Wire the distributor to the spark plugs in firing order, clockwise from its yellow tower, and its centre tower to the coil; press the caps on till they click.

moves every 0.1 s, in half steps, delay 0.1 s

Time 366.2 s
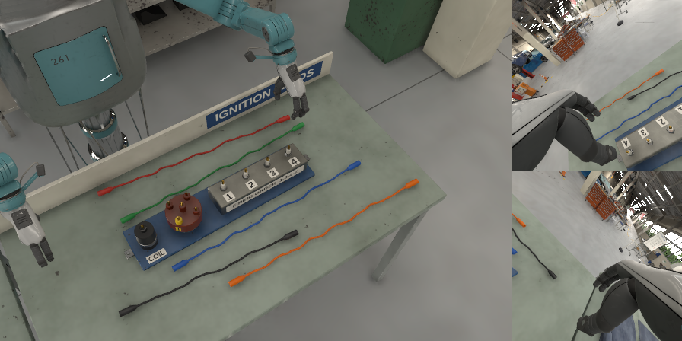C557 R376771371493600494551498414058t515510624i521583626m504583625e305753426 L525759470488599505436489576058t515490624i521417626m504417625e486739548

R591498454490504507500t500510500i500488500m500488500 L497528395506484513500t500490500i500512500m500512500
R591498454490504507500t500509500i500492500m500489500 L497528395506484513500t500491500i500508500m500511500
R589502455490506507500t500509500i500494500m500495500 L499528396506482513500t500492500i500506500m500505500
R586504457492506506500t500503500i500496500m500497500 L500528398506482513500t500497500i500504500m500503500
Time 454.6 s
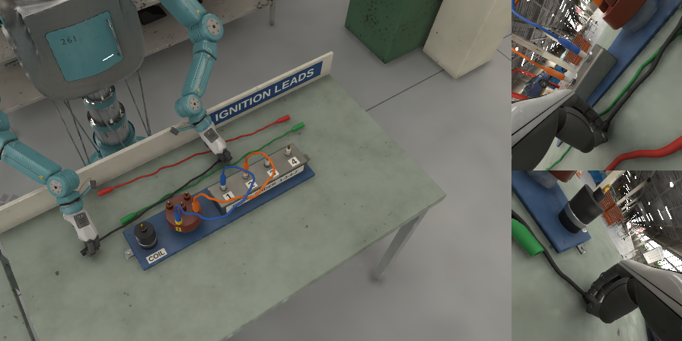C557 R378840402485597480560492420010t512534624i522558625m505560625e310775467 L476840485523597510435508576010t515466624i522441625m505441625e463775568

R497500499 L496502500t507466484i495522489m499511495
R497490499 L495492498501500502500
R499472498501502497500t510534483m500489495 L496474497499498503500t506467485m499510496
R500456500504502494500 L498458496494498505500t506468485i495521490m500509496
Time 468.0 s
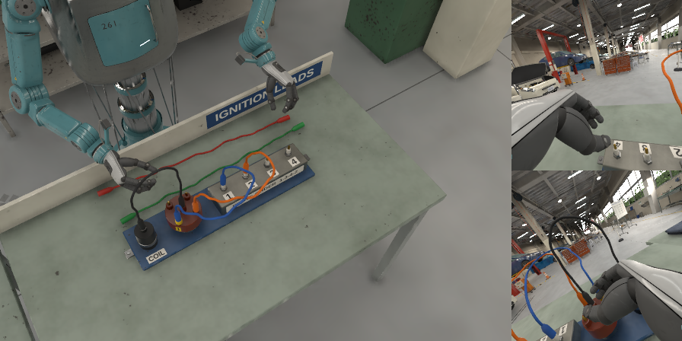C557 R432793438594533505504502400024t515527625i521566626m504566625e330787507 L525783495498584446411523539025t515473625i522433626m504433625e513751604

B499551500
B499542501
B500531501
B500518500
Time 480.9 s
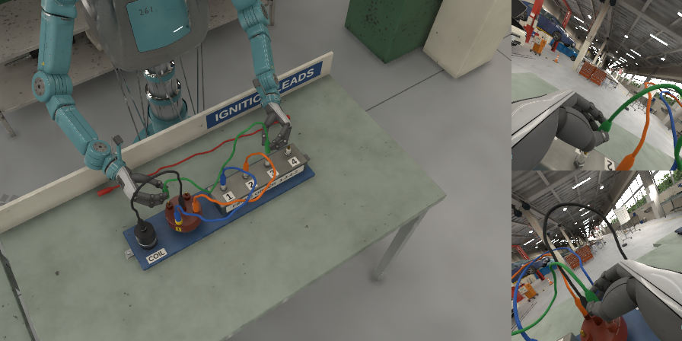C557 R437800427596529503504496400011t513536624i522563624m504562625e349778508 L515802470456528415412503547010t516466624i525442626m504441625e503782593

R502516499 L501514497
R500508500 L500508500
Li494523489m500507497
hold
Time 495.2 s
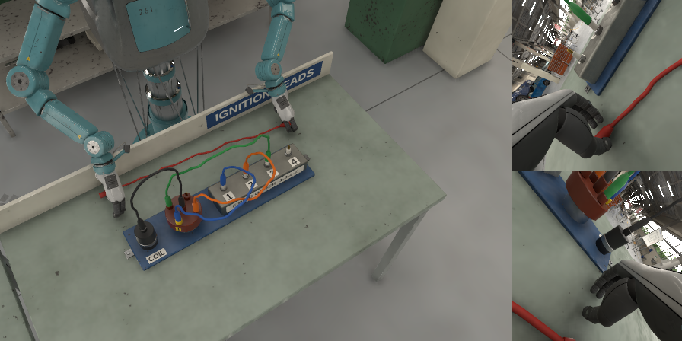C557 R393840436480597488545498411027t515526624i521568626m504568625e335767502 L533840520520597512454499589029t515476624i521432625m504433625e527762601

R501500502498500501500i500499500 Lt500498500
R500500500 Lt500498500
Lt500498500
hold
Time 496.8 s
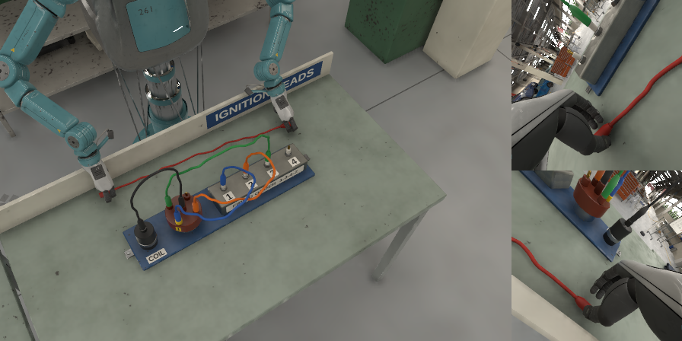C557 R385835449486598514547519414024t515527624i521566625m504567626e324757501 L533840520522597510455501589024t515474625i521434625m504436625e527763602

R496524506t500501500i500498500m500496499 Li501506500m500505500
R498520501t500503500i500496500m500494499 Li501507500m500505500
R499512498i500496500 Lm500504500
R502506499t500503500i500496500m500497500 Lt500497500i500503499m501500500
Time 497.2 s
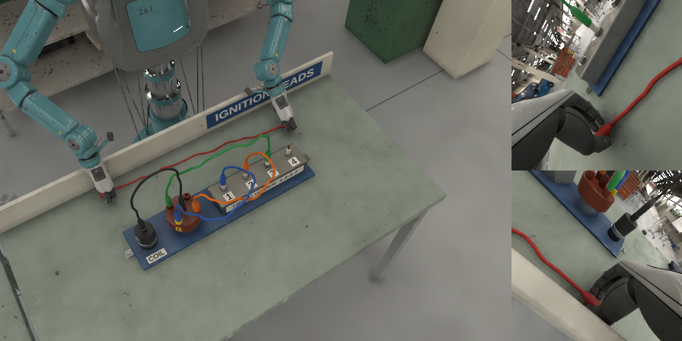C557 R384839450486598515547519414019t515529624i521563625m504562625e324759502 L533840519523597509455502589019t515474625i521438626m504442625e527763602

Rt500503500 Lt501487497i499508497m501502499
Lt502475491i499516493m501506496
R500504500t500505499i500497499m500499499 Lt504465485i499521490m500512494
R501504497t502517494i499489496m500494497 Lt504468486
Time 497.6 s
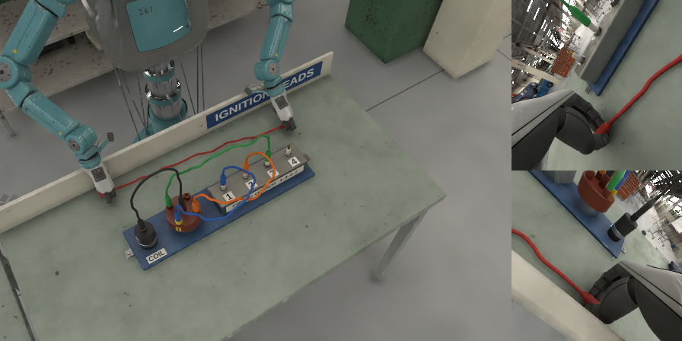C557 R384839450486598514547519414015t515531624i521561625m504561625e324759502 L533840520522597510455501589012t515469624i521443624m505442625e527763602

R504504494500500500500t503529488i499482492m500490496 Lt504468486m500513494
R508502485495500498500t503529487i499482492
R514502473492500497500i499482492m501491496 Li500519492
R522502463489500496500t503527489i500483493m501492497
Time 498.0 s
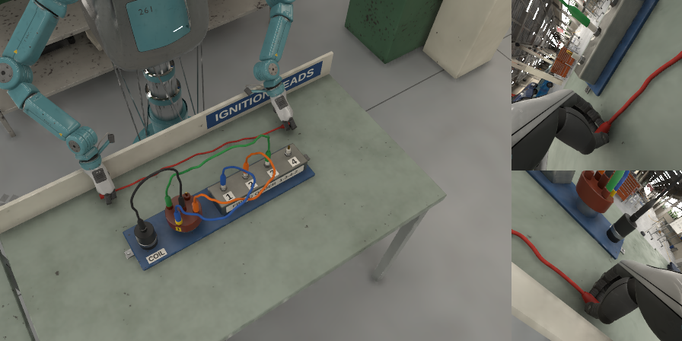C557 R385840448487598512547517414011t515533623i520559624m504559624e325760502 L533840520522597510455501589011t515469624i520443624m503443624e527763602

R528502456487500495500t503525490i500484494
R530502452485498496500t502522492i500486495m500493498 Lt503466485i493515493m502511495
R531504450486498498500t502519493i499489496m500494498
R530504452488500499500t501515495i500491497m500496498
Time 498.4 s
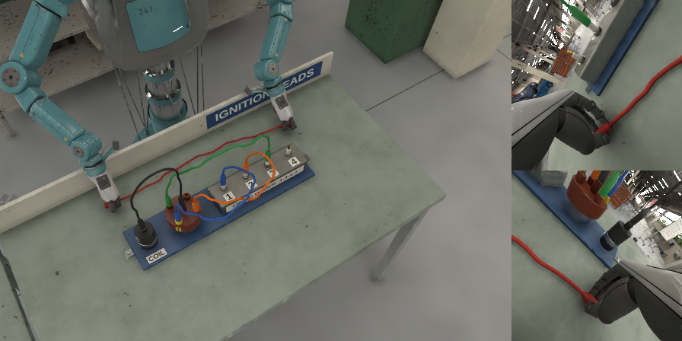C557 R390840440489599505548509413011t515533624i521559625m504559625e330763501 L533840520522597510455501589010t515470624i528446624m503443624e527763602

R528504456490500498500t501510497i500494498m500497499
R521504466491500500500t500504499i500498499m500499499
R514506478494500501500t501500500i499501500m500501500 Lt506466485i496516492
R509504487t501500500i500502500
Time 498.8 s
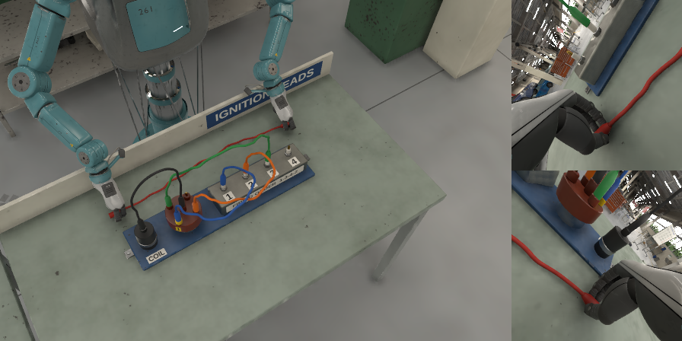C557 R395840431490599498548503412013t515530624i521558624m504559625e337766499 L533840520522597510455501589010t514470624i524445624m505443624e527763602

Rt501500499i500503500m500502500
R502502499495500503500t500499499i500503500m500503500
R501502502489500505500t500496500i500506500m500507500
R503500501486500507500t500495501i500506501
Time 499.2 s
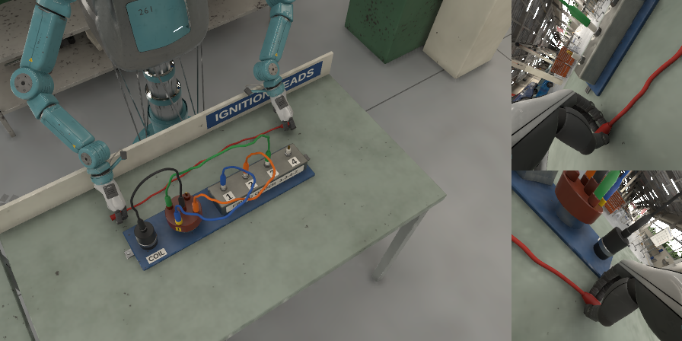C557 R396840430489599496548501412017t515529623i521561624m504561625e339766499 L533840520522597510455501589010t515470624i525445624m505443624e527763602

R503498501484500508500t500497501i500507501
R503500501486502509500 Lt507466484
R503500501488502508500i500501500
R503502501493500503500
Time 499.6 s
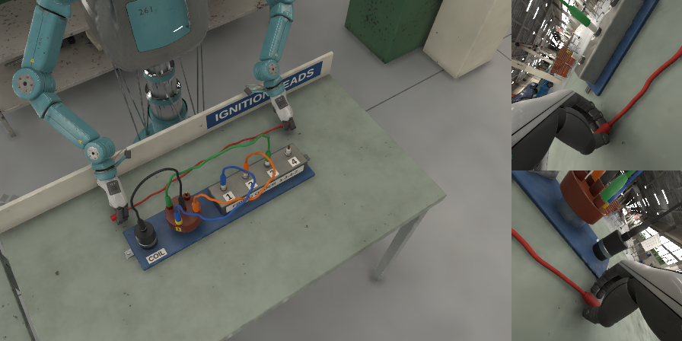C557 R396840430483597484548494412027t515525624i521568625m504567625e339769501 L533840520522597510455501589010t515470624i525445624m505443624e527763602

hold
R500502500
hold
Rt501503500i501498500m500498500 Li495517492
R500504500500496500500t501505500i501496500m500496500
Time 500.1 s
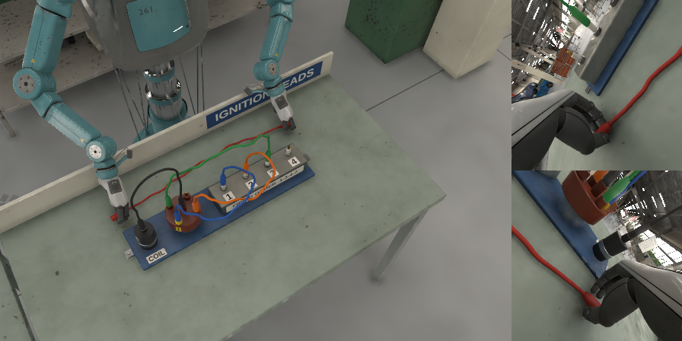C557 R396840430482597482548493413027t515526624i521568625m504567625e339769502 L533840520522597510455501589010t515469624i525445624m505443624e527763602

R500504500500492500500i500496500
R500506500500490500500t500505500i500496500m500496500
R500508500500488500500t500504500i500496500m500496500
R500510500500488500500t501504500i500496500m500496500
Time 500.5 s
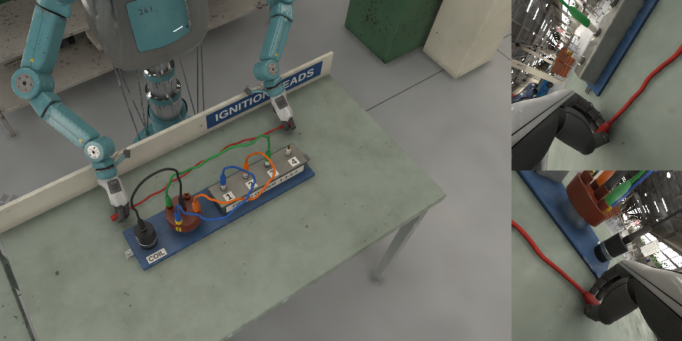C557 R396840430483597481553493415018t514530624i521563625m504563625e338769502 L533840520522597510455501589010t516469624i522444624m505443624e527763602

R498510501500490500500t501504500i500496500m500496500
Rt501500500i500498500m500501500
Rt502513496i499493497m501497498
Rt503526490i499485493m501492496
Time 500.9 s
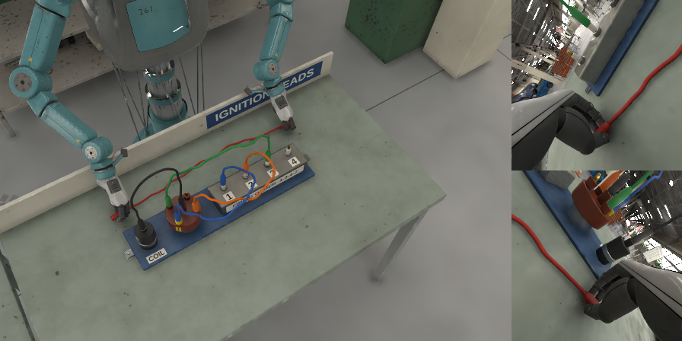C557 R397840430484597480557493418015t514531625i521561626m504560625e337768501 L533840520522597510455501589010t516469624i522444624m505443624e527763602

Rt505535484i499479490m501489495
hold
hold
Ri496481492
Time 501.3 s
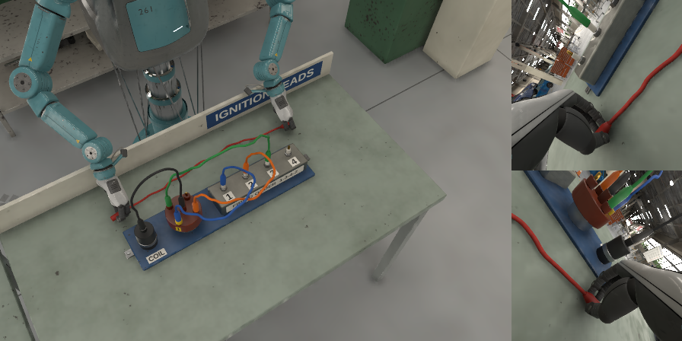C557 R396840430484597480557493418010t514533624i525558624m505559624e337768501 L533840520522597510455501589010t516469624i522444624m505443624e527763602

L501506502
R503502501 L501500502
R501492502 L500490500
R503476501502500499500 L499474498499500503500
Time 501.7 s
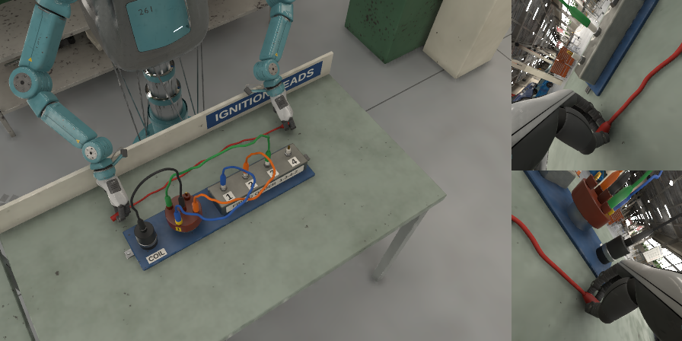C557 R396840430484597480557493418010t514533624i525558624m505560624e337768501 L533840520522597510455501589010t516469624i522443625m505444624e527763602

R503460501504504494500t505530487i495484493e484478490 L496460497496500506500t505474489i497515493m500508496
R505452502508508489500t505524491i495488495m499493498 L497454499494496510500t504477491i497514494m500507497
R506450504510512484500 L498450496490494516500i498514494
R511450504515516480500 L502452495488494521500t502477491m500505498
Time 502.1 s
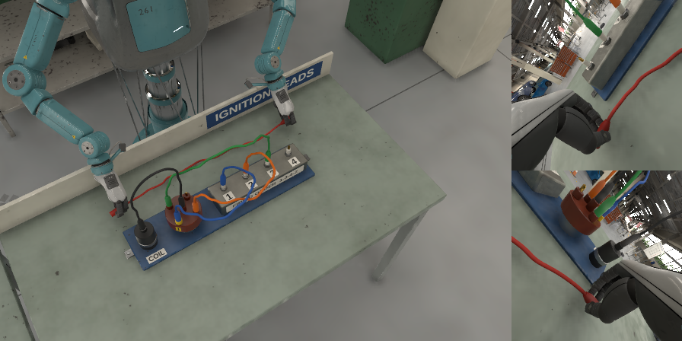C557 R397832431489598485554493416011t514533624i522559625m504559624e334764500 L532832519517598507454501589010t519468623i519442625m505446623e529760604

R512454506517518476500 L503454496486492527500
R512456503518520474500 L501456497485492529500t499478491
R511456504518520474500 L501456497485492529500e517474525
R513456505516520473500 L502456495484492527500e516474524
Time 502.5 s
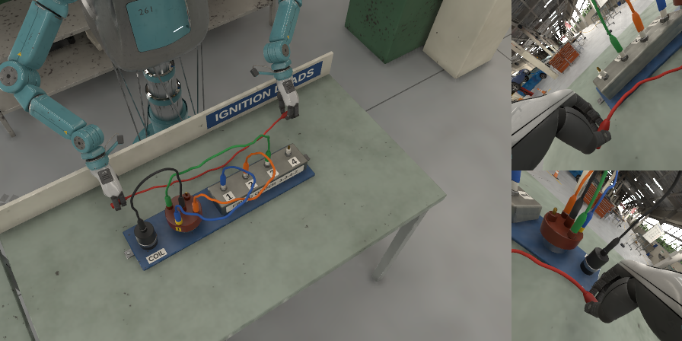C557 R400822433505600497541496409011t515533624i521559625m504559624e331761499 L531822518498600497449501586010t520468623i520441625m504446623e533755610

R517458507514522473500 L500458496483490526500
R520460510511522472500 L500460496483490526500t498478492
R523460511507524472500 L499460494484490523500
R528460511503526474500t502524490i499485494 L498460492483490521500
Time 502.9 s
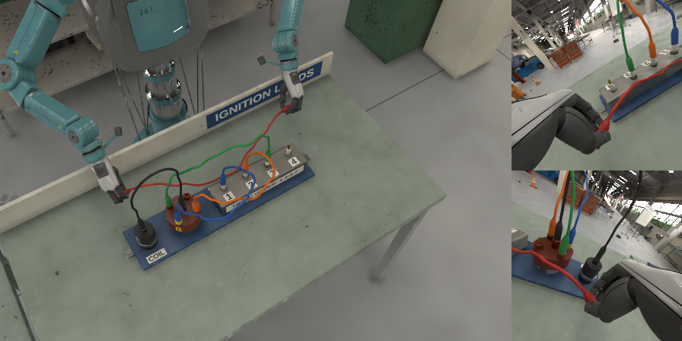C557 R405813435525597504525498403011t516533624i521559625m504558624e328759499 L531813517480597485443501582010t519468623i520441625m504446623e536751615

R530460512501528475500 L498460490483488519500
R531462514501528473500 L496462491483488519500
R532462516501528473500e504520514 L496462491483488519500t497477491
R534462515499528474500 L498462490483490519500
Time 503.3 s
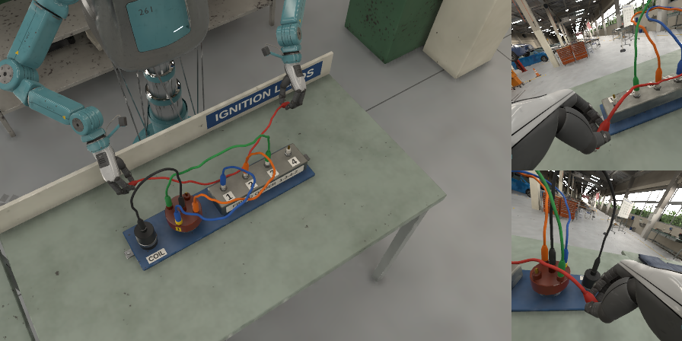C557 R412804437543590498505496400011t515533624i521559625m504559624e328762502 L530804514468590471436502577010t518468624i520441625m504445623e536749619

R534462515499528474500 L498462490483490519500
R534462515501526473500 L496462491483488521500
R532462516501526473500 L496462491483488519500
R534466515497528475500 L495464489483490519500
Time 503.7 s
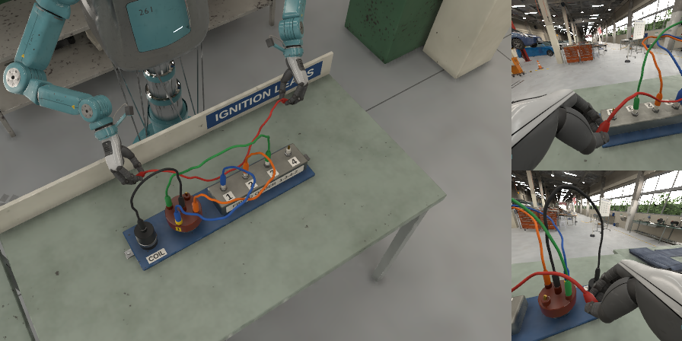C557 R420796440558580488484497401011t515533624i521559625m504559624e331768505 L528796512458580458430501571010t516468623i520441625m504444624e536749622

R533470513495528476500 L495470489482490518500
R533474513493528477500t502525490i499484494m501494497 L494474487481488516500t499478492
R530480512490528478500t501523491i499485494 L491480486481488516500
R529486510486528480500t502525490i500484494 L489486485478490515500
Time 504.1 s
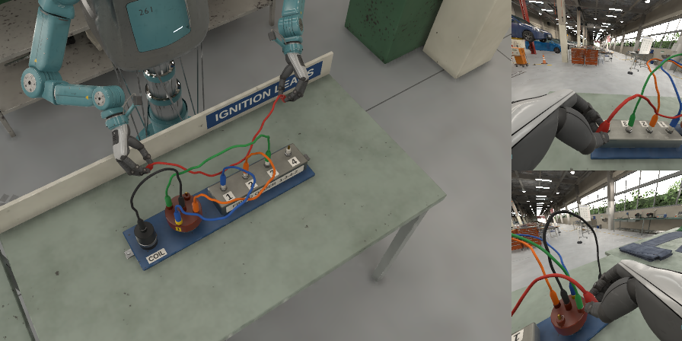C557 R427789442568568472464498407011t515533624i520560625m504559624e339777510 L527789509453568444424501565011t515468623i520441625m504444624e536750624

R531490510485528478500t502523491i500485494m500494498e553538537 L489490485477490513500
R531490510483528479500t502525490i499484493m500493497e557534537 L489490485479488512500
R531490510484528481500t502523491i498486494m500494498e562530537 L488488484480488514500
R531490510484530481500e566528537 L488490484480488514500
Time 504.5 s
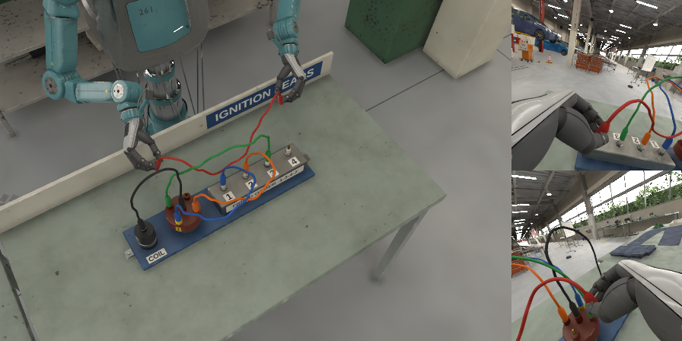C557 R433786443569554452445495417011t514533624i521559625m504559624e351785518 L525786505452554431419503558011t514468624i520442625m504444624e532757625

R531488510483530479500i500485494 L490490483477488513500
R531492510484528481500 L490492483479488512500e463550496
R530498508485526483500e554506516 L490498485481490511500
R526512508486522485500e538500502 L491516486483492510500
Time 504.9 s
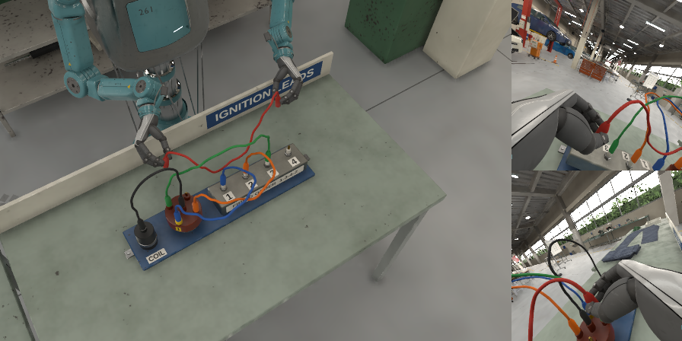C557 R439783445563538433428496430011t514534624i521560625m504560625e365790526 L522783501454539420414503551011t514468624i520442625m504443624e525767625

R520526504490516487500e528500502 L495538489486492509500
R513544500494510492500e520502508 L501554484
R510548498496506495500e513500509 L511558472496498502500
R507546492e508500503 L525550455
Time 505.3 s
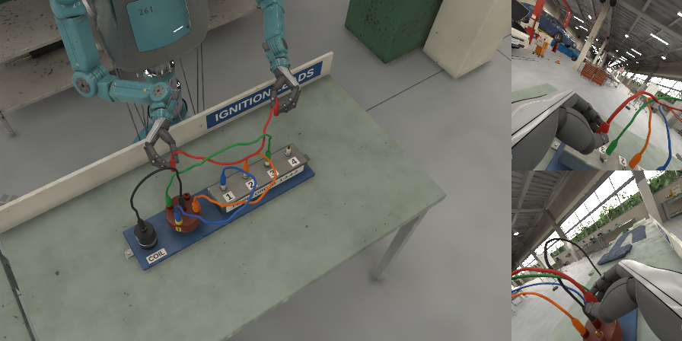C557 R443790445558528424421498439011t514534624i521560625m504560625e371790527 L522791498456530415412503547011t514468624i520442625m504443624e516777623

R509536487 L536540441
R514524478 L542526436t501474489i500516493m501508496
R520516473 L541516441500498500500t502471488i500518492m501510496
R523518469 L530518457t503468486i500520491m501511495
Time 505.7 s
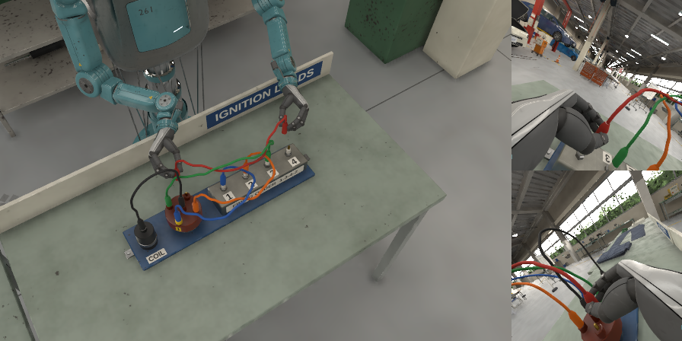C557 R446796441558528423421497439011t514534624i521560625m504560625e374790526 L530798485456529415412503547011t514468623i520442625m504443624e516776610

R523522469 L516524473m500511495
R518526474 L507526488t502472488i500517493m500510496
R511526481m501493497 L503526496t502478492i499513495m500508497
R507520492 L500522500
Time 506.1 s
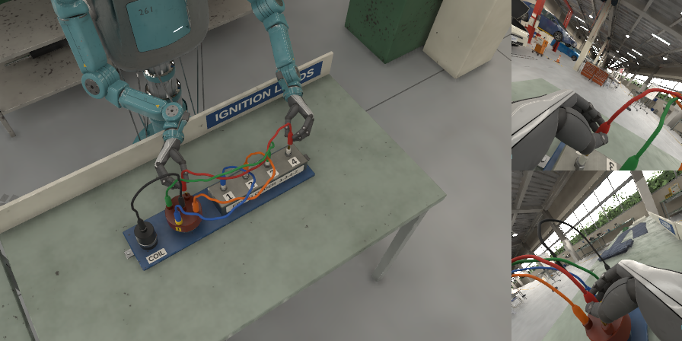C557 R450801435558528423420498439011t514534624i521560625m504560625e380788523 L533803480456529415411502546010t513468623i522443625m505443625e516775601

R504514498 L498516501i498512495m500509496
R500508500m500493497
hold
hold
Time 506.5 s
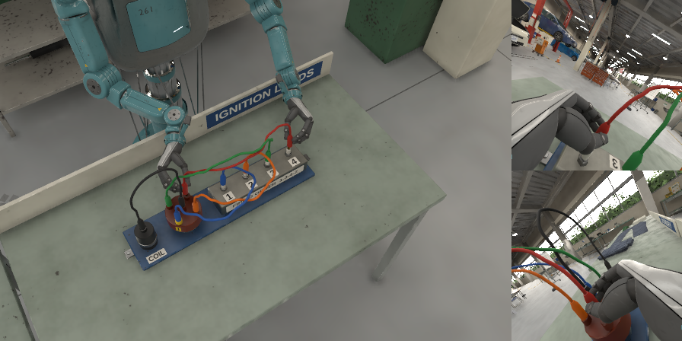C557 R450804435558528423421498439011t514534624i521559625m504560625e381787522 L533806480456529415411503546011t513468624i521443625m504443625e514776600

hold
hold
R500500500502500499500 L502500499503500501500t504477492
L502500499504500503500
R501502502501500497500 L499500498506500504500
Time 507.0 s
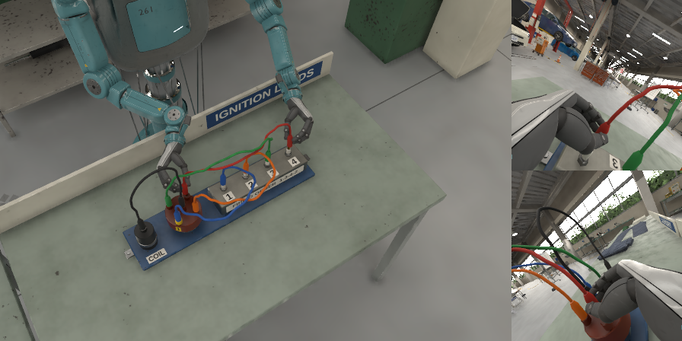C557 R450804435558528423421498439011t514534624i521559625m504560625e381787522 L533806480456529415411502546011t513468624i521443625m504443625e515775599

R501502502500500496500 L499502498508500503500
R501506502500500496500 L499504498506500504500
R500508500500500496500 L500508500506500504500
R500510500 L500510500
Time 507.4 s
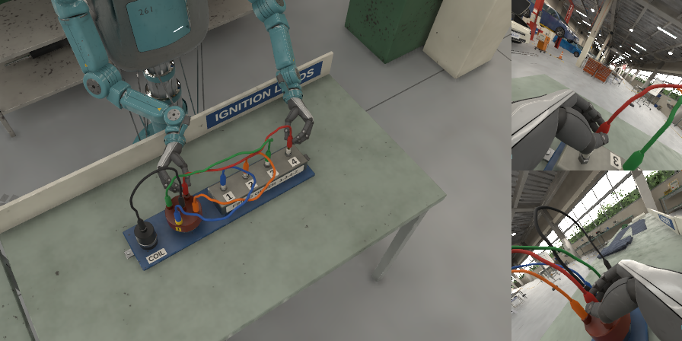C557 R450804435558527423421500439011t514534624i521559625m504560625e381787523 L533807480456532416411498546011t514468624i521443625m504443625e517774599

R500510500 L500510500
R501508502 L500508500
R500504500 L500506500
R500504500
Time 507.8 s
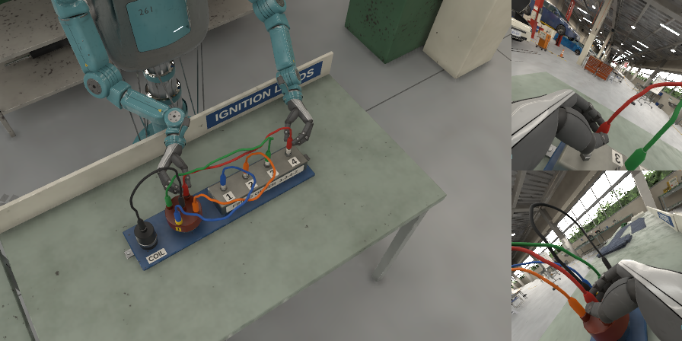C557 R450806435559526423421501439011t514534624i521559625m504559625e382787523 L533808480455533417411496546011t514468624i521443625m504443625e517773598

hold
Rt503526489i499483493m500492496
Rt504529487i499481492m500491496 Lt504474489i499515493m500510495
Rt505536481i498476488m501488494 Lt506466484i498520490m500512493
R500504500t506540478i497474487m501487494 L500504500t507460478i498525487m501515492
